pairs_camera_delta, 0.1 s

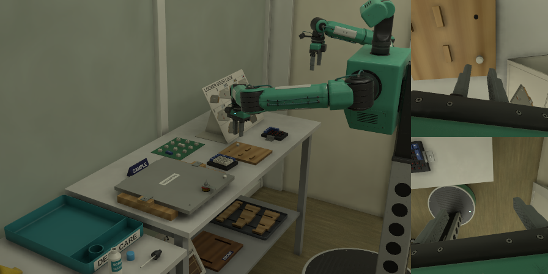R 571 -371 2718, -1 92 38, 46 -33 82, 110. L 157 -19 2516, 0 92 38, -67 -28 69, 28. Base. Camera 1887, 0 -92 -38

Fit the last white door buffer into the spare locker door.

R: position x=+0 y=+0 z=-1 | L: position x=-1 y=+6 z=+3 rotation rx=+0.3 ry=+0.0 rz=+0.1 | base forward=+0 left=+0 turn_left=+0.0
